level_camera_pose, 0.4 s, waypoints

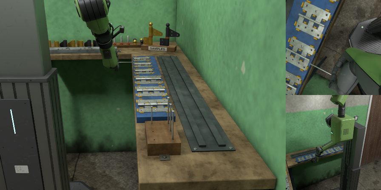R -119 377 1346, 17 47 87, 5 88 -48, 0, tips 17 39 106, 19 51 108, 7 45 62, -11 43 55. Base. Camera 406, 0 37 93, 100 0 0
R470594587517547587505588452000t500500500i500500500m500500500r500500500 B500500500

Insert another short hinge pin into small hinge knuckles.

R472597586517547587505587452001t501511494i503488491m500499501r500499501
